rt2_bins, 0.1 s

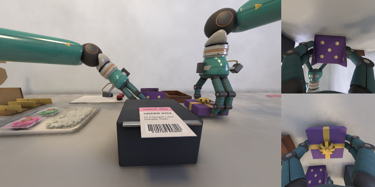R 428 -296 36, 0 0 -100, -98 18 0, 85, tips 0 -55 146, 12 48 147, -12 48 147. L 516 -97 36, -8 -73 -68, 100 -10 -1, 77, tips 0 51 146, 12 -43 147, -12 -43 147. Base. Camera 179 -19 137, 96 -19 -21, -20 -98 0

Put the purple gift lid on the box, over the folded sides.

0 130 133 140 128 128 129 112 128 128 128 128 128 128 128 128 128 128 128 128 128 128 128 129 128 128 128 128 128 128 128 128 128 128 128 128
